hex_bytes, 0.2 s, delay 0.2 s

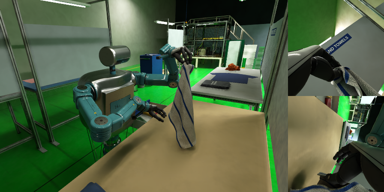R 107 479 894, 75 61 -25, 31 0 95, 47, tips 15 16 124, 21 78 125, 4 78 125. L 230 124 846, 36 67 -65, -32 74 59, 0, tips 15 -39 124, 22 -53 127, 5 -54 124. Base. Camera 1435, -1 34 94, 100 3 0

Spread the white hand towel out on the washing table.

800800800800800800836800800800800800800800800800800800800800800800FFF800800800800800800800800800800800800
